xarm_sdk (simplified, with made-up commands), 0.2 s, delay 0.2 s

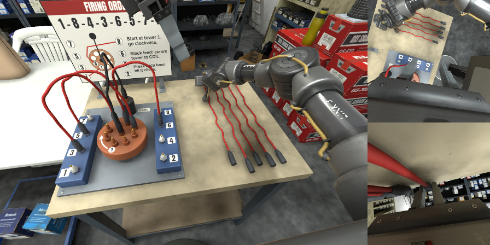R 849 -248 16, 83 -4 -56, 5 100 0, 18. L 432 -59 384, 2 -41 -91, -100 -5 0, 56. Base. Head -10 48. Camera 128 -14 512, 66 -12 -74, -18 -98 0
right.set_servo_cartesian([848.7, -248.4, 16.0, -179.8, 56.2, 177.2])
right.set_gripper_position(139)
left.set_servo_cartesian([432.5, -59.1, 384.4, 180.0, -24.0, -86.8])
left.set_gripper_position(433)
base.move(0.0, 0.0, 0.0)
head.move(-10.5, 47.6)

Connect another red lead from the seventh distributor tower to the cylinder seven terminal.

right.set_servo_cartesian([833.4, -246.5, 82.9, -180.1, 54.5, 174.7])
right.set_gripper_position(0)
left.set_servo_cartesian([432.9, -59.2, 384.2, 180.0, -24.0, -86.8])
